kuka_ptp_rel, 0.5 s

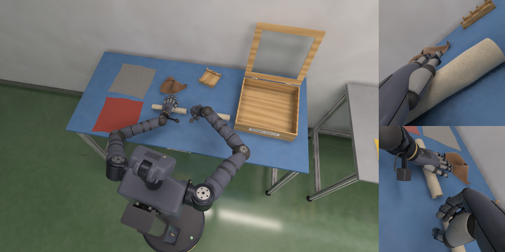R joints 79 25 -83 83 77 -54 4, 607 -7 953, 0 0 -100, 60 80 0, 18, tips 15 30 125, 21 63 125, 4 64 125, -12 63 122, -28 66 109. L joints 48 36 -71 83 -6 -51 81, 689 205 829, 44 5 -90, -89 -10 -44, 29, tips 56 -104 74, 27 -143 97, 4 -153 102, -17 -145 98, -40 -122 85. Torso joints 702. Base. Camera -147 -277 2341, 43 18 -88, 33 -94 -4

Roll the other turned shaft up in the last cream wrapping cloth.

R: PTP_REL {A1 0.05, A2 0.24, A3 -0.02, A4 0.55, A5 -0.21, A6 -0.02, A7 0.37}
R: GRIP(17.9)
L: PTP_REL {A1 0.77, A2 0.89, A3 0.47, A4 2.46, A5 1.57, A6 -1.71, A7 -1.42}
L: GRIP(27.8)
L: SET_thumb({thumb_x -4.0, thumb_y -1.3, thumb_z -0.3})
